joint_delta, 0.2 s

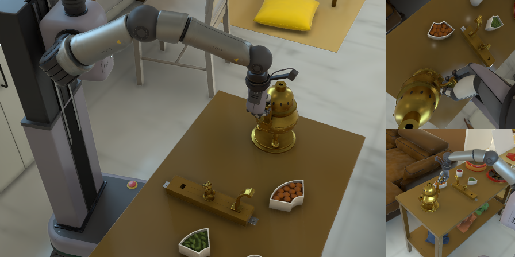R joints 126 -4 3 58 6 -65 110, 623 -73 193, 23 66 -72, -21 -69 -70, 2, tips 13 25 105, 19 40 103, 5 41 102, -8 36 47. Torso joints 750. Base. Camera 670 -1101 1071, -18 70 -69, 97 24 -1

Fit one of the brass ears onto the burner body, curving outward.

R494496499497499496503498t504535483i497490495m499491495r500499500 B500500500
